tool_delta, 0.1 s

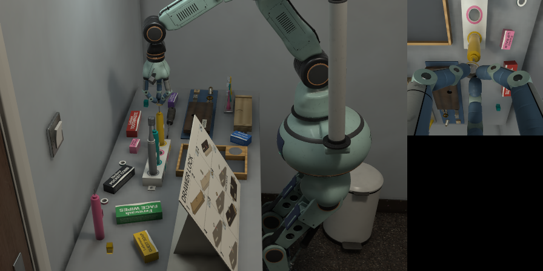R -154 881 1640, 1 100 0, -82 1 57, 9, tips 0 -16 146, 9 5 144, -10 6 144. Base. Camera 1099, 0 53 85, 100 0 0

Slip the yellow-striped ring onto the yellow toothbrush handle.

R501502501500500500491t500508497i491495494m509495494
